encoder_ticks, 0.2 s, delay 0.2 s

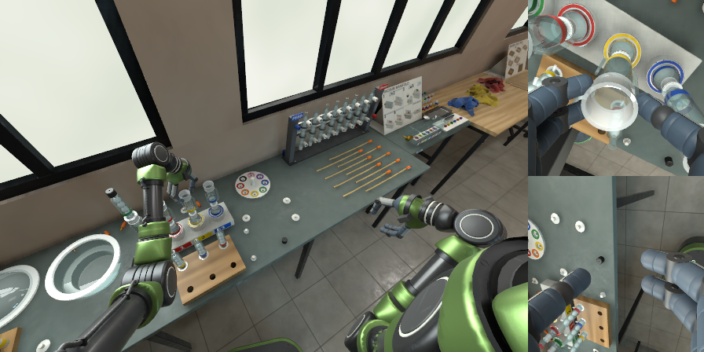R joints 59 4 134 68 -104 136, 391 -433 1108, 37 17 -91, -83 -38 -41, 41, tips 0 -29 145, 12 28 147, -12 28 147. L joints 0 32 86 25 -93 140, 668 186 1030, -6 7 -100, 68 -73 -9, 32, tips 0 22 143, 12 -26 146, -12 -27 146. Torso joints 686. Base. Camera 111 -16 1691, 66 -12 -74, -18 -98 0
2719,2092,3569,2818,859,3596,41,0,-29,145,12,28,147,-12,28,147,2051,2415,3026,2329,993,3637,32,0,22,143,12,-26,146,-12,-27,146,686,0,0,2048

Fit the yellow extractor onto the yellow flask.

2719,2091,3569,2817,860,3596,41,0,-30,145,12,29,147,-12,28,147,2052,2412,3033,2332,990,3640,33,0,24,143,12,-28,146,-12,-28,146,686,0,0,2048
